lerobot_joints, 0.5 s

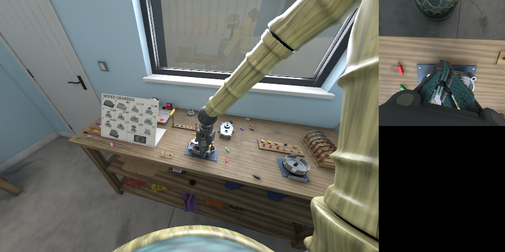R joints 147 13 18 127 -43 -31 85, 578 -145 86, 1 0 -100, 60 80 1, 0. Torso joints 618. Base. Camera 135 -11 619, 78 -10 -62, -13 -99 0
{"j1.pos": 147.2, "j2.pos": 13.3, "j3.pos": 18.3, "j4.pos": 127.1, "j5.pos": -43.4, "j6.pos": -30.7, "j7.pos": 84.6, "grip.pos": 0, "t1.pos": 617.7, "forward.pos": 0.0, "left.pos": 0.0, "turn_left.pos": 0.0}

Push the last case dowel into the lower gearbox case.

{"j1.pos": 145.5, "j2.pos": 12.3, "j3.pos": 17.6, "j4.pos": 126.8, "j5.pos": -43.8, "j6.pos": -28.9, "j7.pos": 84.8, "grip.pos": 0, "t1.pos": 616.6, "forward.pos": 0.2, "left.pos": 0.0, "turn_left.pos": 0.0}
